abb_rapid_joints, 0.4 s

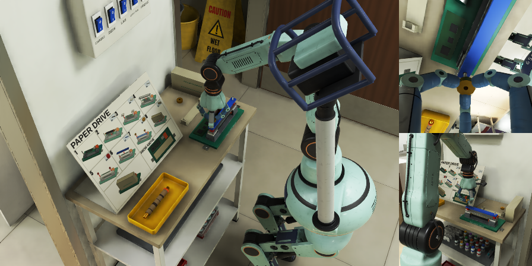R joints -1 -5 116 0 56 -163, 356 4 106, 0 0 -100, -96 27 0, 20, tips 0 -18 131, 16 9 131, -16 9 131. Torso joints 143. Base. Camera -7 1120 1272, 24 -65 -72, -94 -34 0
MoveAbsJ [-0.7,-4.6,116.5,-0.1,56.5,-163.5], vmax, fine, tool0;
g_MoveTo 20.4;
Set_thumb [0.0,-18.1,131.4];
Set_index [16.2,9.2,131.3];
Set_middle [-15.7,8.6,131.1];
Set_torso [142.8];
Set_base [0.0,0.0,0.0];

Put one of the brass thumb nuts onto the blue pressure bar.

MoveAbsJ [-0.6,-4.2,116.7,-0.1,55.8,-163.5], vmax, fine, tool0;
g_MoveTo 6.0;
Set_thumb [0.0,-12.6,128.2];
Set_index [7.3,4.1,125.5];
Set_middle [-7.6,3.8,126.0];
